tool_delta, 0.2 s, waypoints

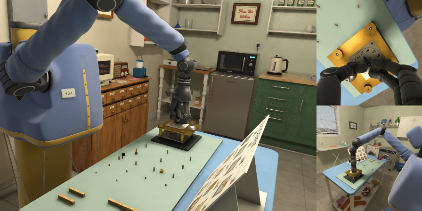R 127 379 1115, -1 100 -1, -40 0 92, 4, tips 0 -15 159, 15 13 161, -15 9 159. Base. Camera 472, 2 26 96, 100 -8 0

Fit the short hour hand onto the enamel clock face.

R501500507500500500496t500503498i500497499m500501500
